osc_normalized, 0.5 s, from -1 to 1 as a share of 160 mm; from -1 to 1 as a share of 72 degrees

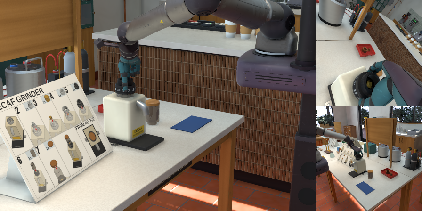R 569 74 209, 0 0 -100, 44 -90 0, 67, tips 14 5 124, 24 87 125, 6 88 125, -10 40 59, -21 40 54. Base. Camera -216 1616 675, 37 -88 -30, -92 -39 1

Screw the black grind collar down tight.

[-0.002, -0.002, -0.002, 0.001, -0.008, -0.787, -0.09, 0.000, 0.000, 0.000, 0.000, 0.000, 0.000, 0.000, 0.000, 0.000, 0.000, 0.005, -0.006, -0.005, 0.012, -0.020, 0.000, 0.000, 0.000]
